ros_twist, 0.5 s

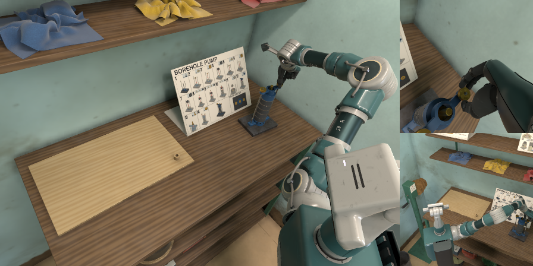R 92 -762 236, 0 0 -100, -41 -91 1, 21, tips 5 29 123, 26 62 125, 8 68 126, -10 40 59, -21 40 53. Base. Camera 340 260 886, 4 -69 -72, -98 -18 12

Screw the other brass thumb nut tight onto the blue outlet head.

twist: {linear: {x: -0.002, y: 0.000, z: 0.000}, angular: {x: 0.00, y: 0.00, z: 0.00}}
gripper: {position: 0.027}
thumb: {thumb_x: 0.002, thumb_y: -0.005, thumb_z: 0.000}
index: {index_x: -0.001, index_y: 0.007, index_z: 0.001}
middle: {middle_x: 0.000, middle_y: 0.002, middle_z: -0.001}
ring: {ring_x: 0.000, ring_y: 0.000, ring_z: 0.002}
little: {little_x: 0.000, little_y: 0.000, little_z: 0.000}
cmd_vel: {linear: {x: 0.000, y: 0.000}, angular: {z: -0.002}}
